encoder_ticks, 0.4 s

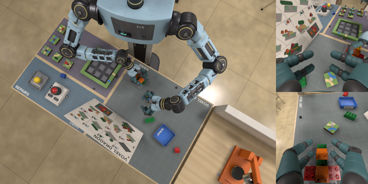R joints 34 33 -93 129 3 -56 132, 272 82 84, 35 63 -69, 88 -48 0, 46, tips 19 -31 131, 19 31 131, -19 30 131, -19 -30 131. L joints 23 54 -33 113 96 -64 36, 429 113 181, 6 -77 -64, -100 -9 0, 34, tips 19 25 109, 19 -25 110, -19 -25 110, -19 25 110. Torso joints 780. Base. Camera 510 110 1115, -15 -4 -99, -20 98 -1
2433,2427,990,3512,2085,1411,3548,46,19,-31,131,19,31,131,-19,30,131,-19,-30,131,2309,2664,1668,3332,3144,1317,2463,34,19,25,109,19,-25,110,-19,-25,110,-19,25,110,780,0,0,2048

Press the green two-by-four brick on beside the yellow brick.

2433,2427,990,3512,2085,1411,3548,46,19,-31,131,19,31,131,-19,31,131,-19,-31,131,2309,2665,1669,3332,3144,1317,2463,84,19,56,132,19,-58,132,-19,-58,132,-19,58,132,780,0,0,2048
